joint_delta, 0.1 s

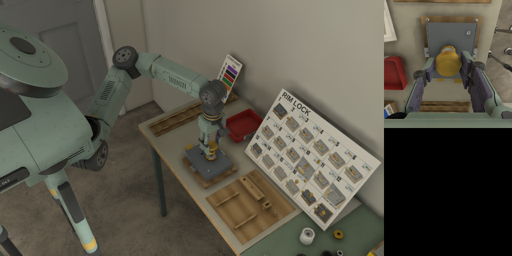R joints -36 110 79 113 67 92 17, 618 -178 124, 0 0 -100, -100 10 0, 45. Torso joints 546. Base. Camera 21 -814 1106, 43 55 -72, 77 -63 -1

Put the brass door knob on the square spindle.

R501494510505507493498490 B500500500
